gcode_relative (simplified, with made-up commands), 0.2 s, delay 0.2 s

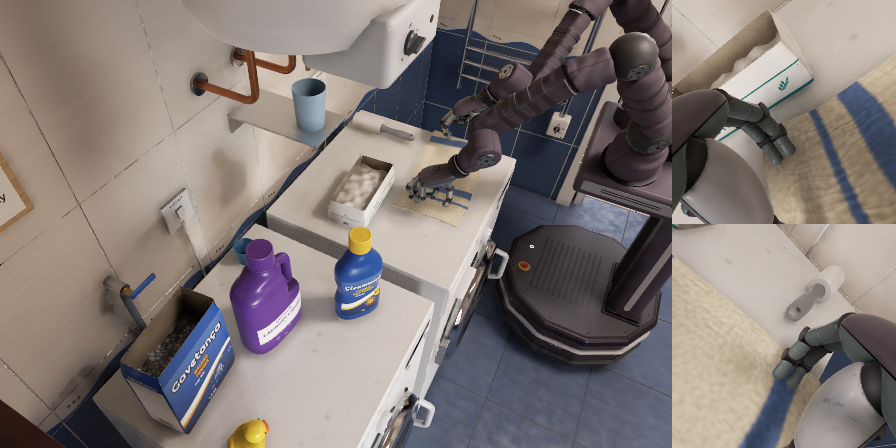R 549 226 900, 0 0 -100, 97 24 0, 64, tips 15 3 139, 24 82 141, 6 81 140, -9 32 70, -22 32 63. L 527 529 882, 0 0 -100, -98 -19 0, 64, tips 15 -2 140, 24 -81 140, 7 -81 140, -9 -32 70, -22 -32 63. Camera 244 1578 1899, 34 -59 -73, -87 -50 0

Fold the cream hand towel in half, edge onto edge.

T1 G91 G1 X0.0 Y0.0 Z0.0 A0.0 B0.0 C0.0 S64.0
T2 G91 G1 X-1.2 Y-1.8 Z-8.7
